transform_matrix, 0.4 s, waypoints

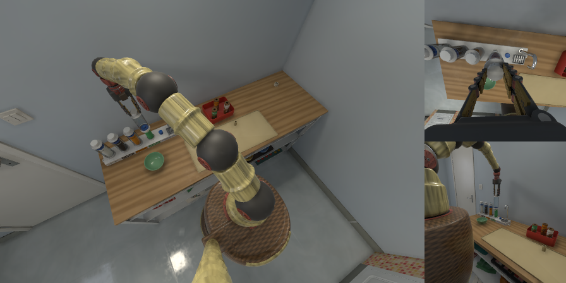R 765 280 341, 0 -1 -100, 15 -99 1, 40. Base. Camera 39 165 1054, 41 -23 -88, -48 -88 1
matrix: 0.989 0.148 -0.001 0.765 0.148 -0.989 -0.006 0.280 -0.002 0.006 -1.000 0.341; gripper: 0.040
base: 0.000 0.000 0.000

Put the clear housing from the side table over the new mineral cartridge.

matrix: 0.989 0.148 0.000 0.765 0.148 -0.989 -0.005 0.280 -0.001 0.005 -1.000 0.265; gripper: 0.001
